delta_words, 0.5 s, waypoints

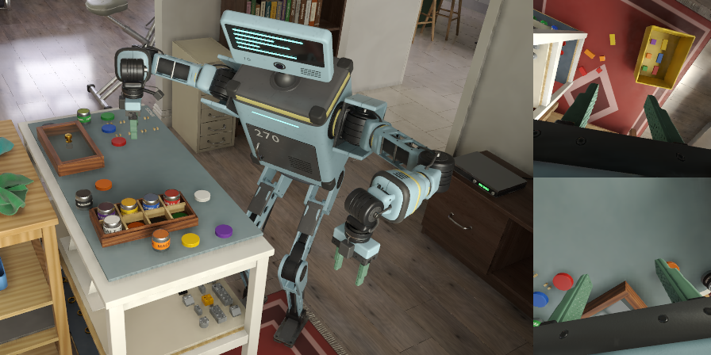R -356 901 1667, 0 100 1, 16 1 -99, 85. L 300 954 1089, 0 100 1, 68 1 -74, 62. Base. Camera 1072, 5 53 84, 100 -9 0

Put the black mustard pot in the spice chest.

R left 78 down 60 near 159 cw 30 tipleft 1 L right 0 tipaway 0 B500500500
